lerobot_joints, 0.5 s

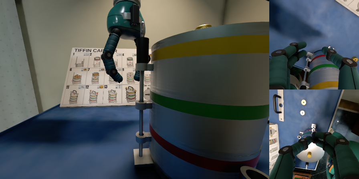R joints 131 66 -68 107 -59 105 40, 407 -133 278, 1 0 -100, -81 -59 0, 5, tips 0 -12 145, 12 11 146, -12 10 146. L joints 131 64 -89 116 -68 82 31, 420 113 143, 0 0 -100, 70 -71 0, 36, tips 0 27 146, 12 -26 147, -12 -26 147. Torso joints 415. Base. Head 16 11. Camera 189 27 152, 94 28 -18, 28 -96 0
{"right_j1.pos": 131.5, "right_j2.pos": 66.4, "right_j3.pos": -67.6, "right_j4.pos": 106.9, "right_j5.pos": -59.2, "right_j6.pos": 105.0, "right_j7.pos": 39.7, "right_grip.pos": 4, "right_thumb_x.pos": 0.0, "right_thumb_y.pos": -11.8, "right_thumb_z.pos": 144.8, "right_index_x.pos": 11.5, "right_index_y.pos": 11.1, "right_index_z.pos": 146.0, "right_middle_x.pos": -11.5, "right_middle_y.pos": 10.0, "right_middle_z.pos": 146.5, "left_j1.pos": 130.7, "left_j2.pos": 64.3, "left_j3.pos": -89.2, "left_j4.pos": 115.9, "left_j5.pos": -67.9, "left_j6.pos": 82.3, "left_j7.pos": 31.3, "left_grip.pos": 28, "left_thumb_x.pos": 0.0, "left_thumb_y.pos": 27.1, "left_thumb_z.pos": 145.6, "left_index_x.pos": 11.5, "left_index_y.pos": -25.9, "left_index_z.pos": 146.6, "left_middle_x.pos": -11.5, "left_middle_y.pos": -25.8, "left_middle_z.pos": 146.9, "t1.pos": 415.4, "forward.pos": 0.0, "left.pos": 0.0, "turn_left.pos": 0.0, "pan.pos": 16.4, "tilt.pos": 10.5}

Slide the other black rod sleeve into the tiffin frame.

{"right_j1.pos": 130.4, "right_j2.pos": 62.7, "right_j3.pos": -67.5, "right_j4.pos": 110.8, "right_j5.pos": -59.9, "right_j6.pos": 101.3, "right_j7.pos": 43.2, "right_grip.pos": 0, "right_thumb_x.pos": 0.0, "right_thumb_y.pos": -1.7, "right_thumb_z.pos": 140.5, "right_index_x.pos": 11.5, "right_index_y.pos": 3.9, "right_index_z.pos": 143.0, "right_middle_x.pos": -11.5, "right_middle_y.pos": 2.5, "right_middle_z.pos": 143.3, "left_j1.pos": 130.7, "left_j2.pos": 64.4, "left_j3.pos": -89.2, "left_j4.pos": 115.9, "left_j5.pos": -67.9, "left_j6.pos": 82.3, "left_j7.pos": 31.3, "left_grip.pos": 29, "left_thumb_x.pos": 0.0, "left_thumb_y.pos": 26.8, "left_thumb_z.pos": 145.6, "left_index_x.pos": 11.5, "left_index_y.pos": -25.9, "left_index_z.pos": 146.6, "left_middle_x.pos": -11.5, "left_middle_y.pos": -25.9, "left_middle_z.pos": 146.8, "t1.pos": 415.4, "forward.pos": -0.1, "left.pos": 0.0, "turn_left.pos": 0.0, "pan.pos": 16.4, "tilt.pos": 10.5}
